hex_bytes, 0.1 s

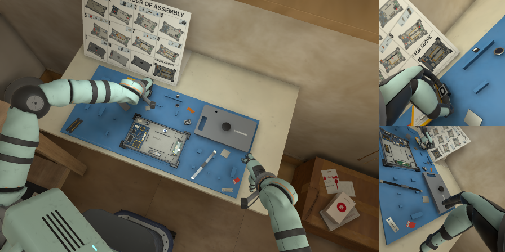R 219 872 177, 0 100 -1, -15 1 99, 81, tips 13 -10 103, 18 89 104, 3 90 105. L -130 976 520, 0 100 0, -29 0 -96, 12, tips 14 -22 90, 14 -56 92, 5 -36 55. Base. Camera 996, 3 93 36, 100 -3 0

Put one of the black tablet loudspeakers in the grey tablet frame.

80080080080080080000080080080080080080080080080081480E7E47FE7FF82BFFF800800800800800800800800800800800800
